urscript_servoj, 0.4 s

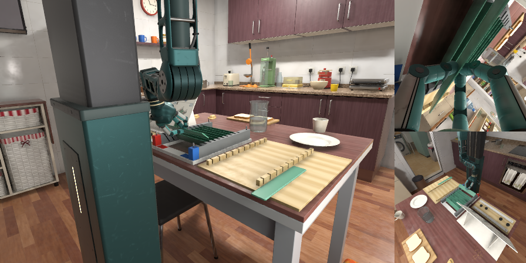R joints -75 -9 107 -10 -95 72, 276 244 102, 77 3 -63, 63 3 77, 0, tips 0 -12 150, 6 3 147, -6 3 147. Torso joints 788. Base. Camera -252 -448 322, 64 73 -26, 75 -66 -2
servoj([-1.3171, -0.1528, 1.8677, -0.1805, -1.6592, 1.2544])
rq_move(255)
set_thumb([0.000, -0.012, 0.150])
set_index([0.006, 0.003, 0.147])
set_middle([-0.006, 0.003, 0.147])
set_torso([0.788])
set_base([0.000, 0.000, 0.0000])

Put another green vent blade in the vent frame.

servoj([-1.1497, -0.0941, 1.9287, 0.0802, -1.8738, 1.1348])
rq_move(242)
set_thumb([0.000, 0.007, 0.139])
set_index([-0.012, -0.008, 0.133])
set_middle([0.013, -0.007, 0.132])
set_base([0.000, 0.000, 0.0001])
